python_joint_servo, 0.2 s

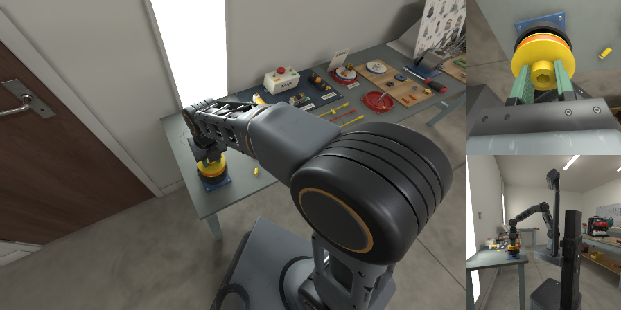R joints -66 19 104 0 57 -168, 239 400 124, 0 0 -100, 80 -60 0, 32. Torso joints 417. Base. Head 27 58. Camera 1 198 631, 47 24 -85, 46 -89 0
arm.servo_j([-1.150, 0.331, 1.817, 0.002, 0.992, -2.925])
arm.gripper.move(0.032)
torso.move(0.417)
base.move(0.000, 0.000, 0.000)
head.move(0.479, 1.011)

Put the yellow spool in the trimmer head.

arm.servo_j([-1.150, 0.342, 1.821, 0.002, 0.978, -2.925])
arm.gripper.move(0.000)
